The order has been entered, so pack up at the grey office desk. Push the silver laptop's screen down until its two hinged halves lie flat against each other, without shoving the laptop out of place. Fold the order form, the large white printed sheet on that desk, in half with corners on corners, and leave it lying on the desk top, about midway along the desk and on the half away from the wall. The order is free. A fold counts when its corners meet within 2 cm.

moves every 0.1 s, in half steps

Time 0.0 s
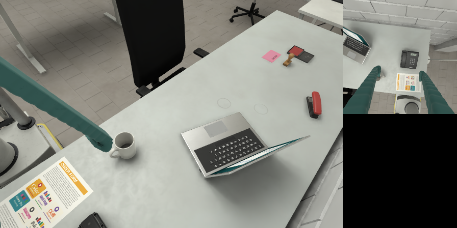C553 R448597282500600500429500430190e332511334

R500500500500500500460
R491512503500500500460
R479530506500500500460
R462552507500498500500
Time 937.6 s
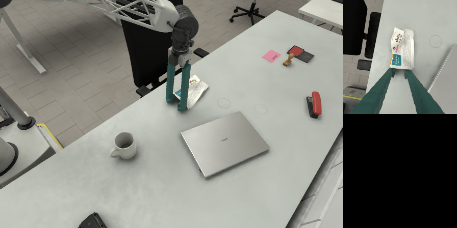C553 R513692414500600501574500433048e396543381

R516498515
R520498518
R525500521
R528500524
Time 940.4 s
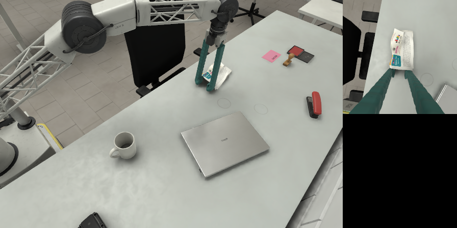C553 R553692448500600501574500433048e432588404

R490494489
R490496491
R493500494
hold
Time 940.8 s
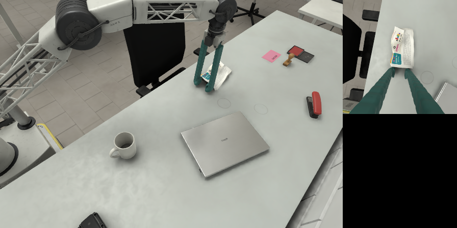C553 R551691447500600501574500433048e430584402

hold
hold
R496498495
R490494491
R487478488
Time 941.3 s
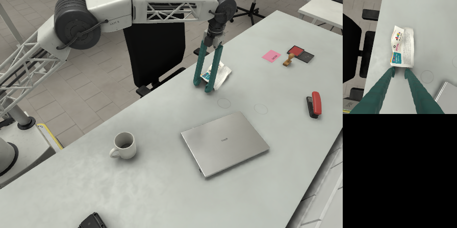C553 R550691446500600501574500433048e429582401

R487464488
R487458488
R487458488
R486456486
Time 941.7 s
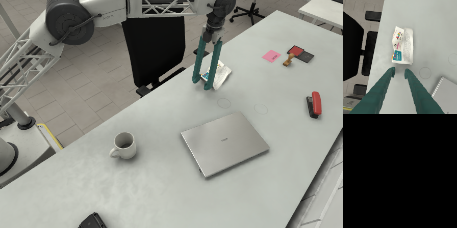C553 R548683443501600501574500433048e426577399

R486456486
R490452489
R493444494
R496438495
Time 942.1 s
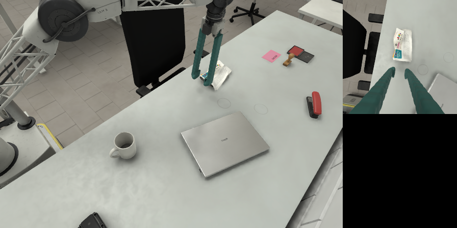C553 R546675441501600501574500433048e423574398

R496442495
R497464497
hold
R500500500
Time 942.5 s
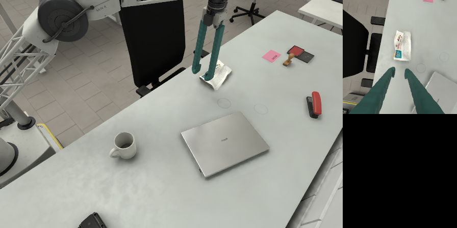C553 R545665441500600501574500433048e424574398

hold
hold
R488480491500500500511
R477460483500500500528
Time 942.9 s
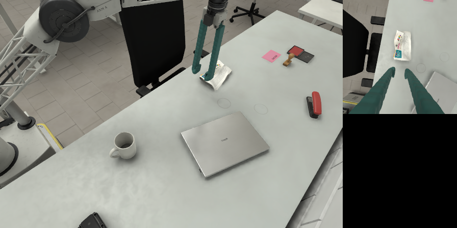C553 R545665440500600501574500433048e423574398

R468438476
R464432473500500500540
R460426472501500502539
R459422470501500502540
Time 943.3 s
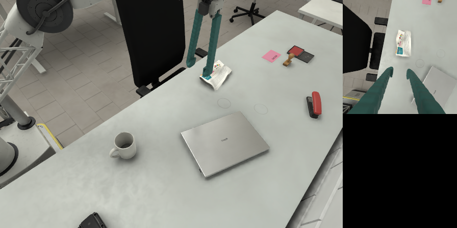C553 R538653436501600501574500433068e416563394

R464434473498500501533
R471446479498500501528
R480464486
R488476490
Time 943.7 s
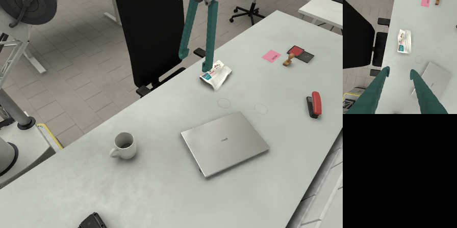C553 R531639430501600501574500433109e410557390

R494488496
hold
hold
hold
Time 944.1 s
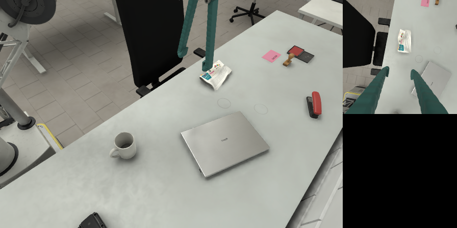C553 R531638430501600501574500433110e410557390

hold
hold
hold
hold
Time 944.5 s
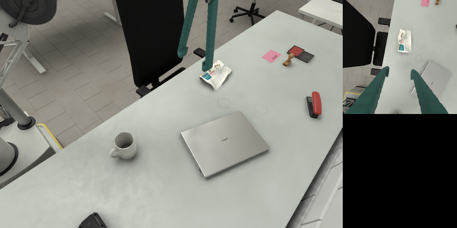C553 R531638430500600501574500433110e410557390

hold
hold
hold
hold
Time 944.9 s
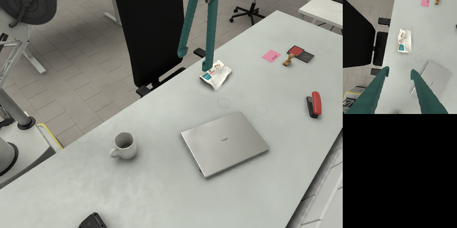C553 R531638430500600501574500433110e410557390

done
